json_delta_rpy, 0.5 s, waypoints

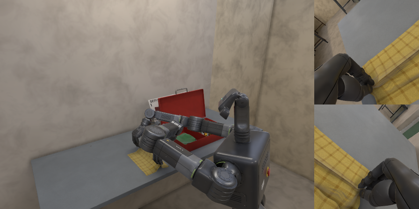R 680 -69 50, 0 -1 -100, 30 96 -1, 0, tips 15 40 125, 24 50 126, 4 48 126, -13 47 122, -27 49 109. L 475 5 53, 0 0 -100, -43 -90 0, 0, tips 12 -40 125, 22 -49 125, 4 -52 125, -12 -47 122, -27 -49 110. Base. Camera -134 865 782, 55 -76 -34, -82 -58 -1

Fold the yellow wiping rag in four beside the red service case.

{"right": {"position": {"x": 0.9, "y": -0.9, "z": 7.6}, "rotation": {"roll": 0.0, "pitch": -0.1, "yaw": 0.0}, "thumb": {"thumb_x": 2.3, "thumb_y": 23.0, "thumb_z": -9.4}, "index": {"index_x": -4.7, "index_y": -13.7, "index_z": -6.2}, "middle": {"middle_x": 0.6, "middle_y": -7.1, "middle_z": -3.6}, "ring": {"ring_x": 0.0, "ring_y": -0.5, "ring_z": -0.1}, "little": {"little_x": 0.0, "little_y": -0.5, "little_z": -0.1}}, "left": {"position": {"x": -0.5, "y": 0.5, "z": 6.3}, "rotation": {"roll": 0.1, "pitch": 0.1, "yaw": -0.1}, "thumb": {"thumb_x": 5.8, "thumb_y": -24.0, "thumb_z": -10.2}, "index": {"index_x": -2.0, "index_y": 13.5, "index_z": -5.9}, "middle": {"middle_x": 0.4, "middle_y": 6.6, "middle_z": -3.1}, "ring": {"ring_x": 0.0, "ring_y": 0.1, "ring_z": 0.0}, "little": {"little_x": 0.1, "little_y": 0.0, "little_z": 0.0}}}
